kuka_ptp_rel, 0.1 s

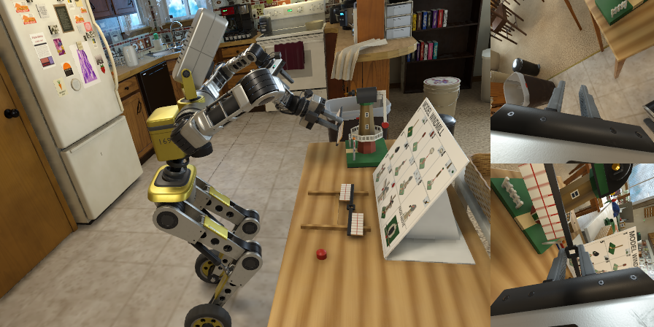R joints 122 20 -120 111 -128 77 32, 549 -97 169, 84 -19 -51, 45 -28 85, 23. L joints 115 77 -84 127 82 -85 -6, 431 300 235, 64 0 -76, -63 -56 -53, 28. Torso joints 256. Base. Camera 291 -1251 624, -7 90 -43, 99 0 -16

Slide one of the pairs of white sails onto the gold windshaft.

R: PTP_REL {A1 0.93, A2 -3.11, A3 -0.93, A4 -0.88, A5 -1.94, A6 1.65, A7 2.19}
R: GRIP(11.8)
